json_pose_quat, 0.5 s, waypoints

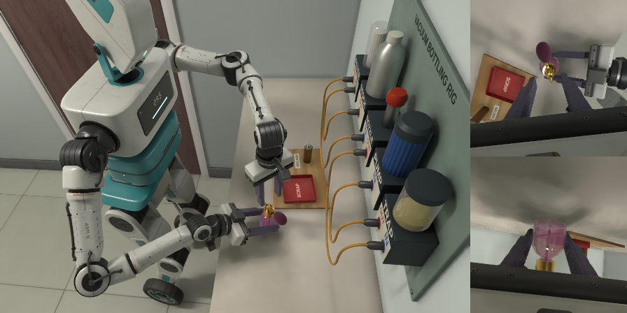R 504 -97 30, 67 57 -47, -65 76 0, 60. L 504 -96 161, 0 0 -100, -67 -74 0, 50. Base. Camera 641 -683 1012, -25 62 -74, 95 29 -8
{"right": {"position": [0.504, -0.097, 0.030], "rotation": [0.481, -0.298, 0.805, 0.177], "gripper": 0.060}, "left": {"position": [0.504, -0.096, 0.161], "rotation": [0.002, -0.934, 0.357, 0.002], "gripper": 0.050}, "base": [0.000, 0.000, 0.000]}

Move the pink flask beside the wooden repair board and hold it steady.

{"right": {"gripper": 0.046}, "left": {"position": [0.504, -0.098, 0.125], "rotation": [0.002, -0.926, 0.378, 0.002]}}
